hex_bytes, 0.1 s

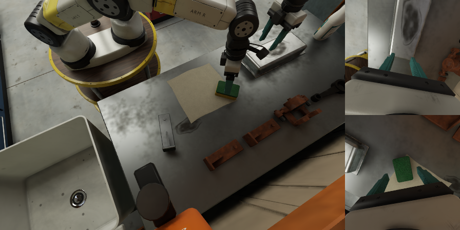R 224 549 387, 17 98 -5, -31 0 -95, 93. L 387 493 541, 0 100 0, 46 0 -89, 52. Camera 629, -2 92 40, 100 3 0

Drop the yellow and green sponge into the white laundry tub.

7F28088B5800800800279800800800800800800880
